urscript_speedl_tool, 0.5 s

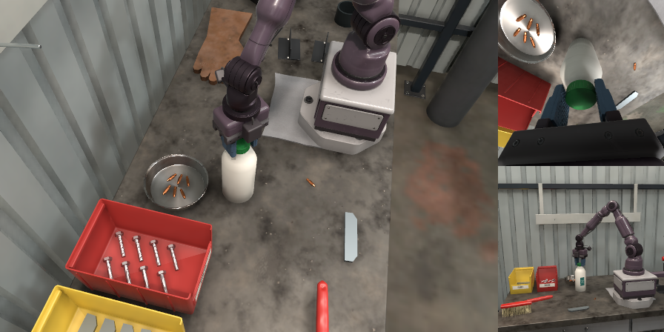R 11 646 493, 0 100 0, 83 0 56, 40. Camera 839, 4 83 56, 100 -5 0

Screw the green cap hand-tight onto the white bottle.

speedl(in_tool([0.001, 0.001, 0.009, 0.00, 0.00, 1.75]), a=5)
rq_move(173)
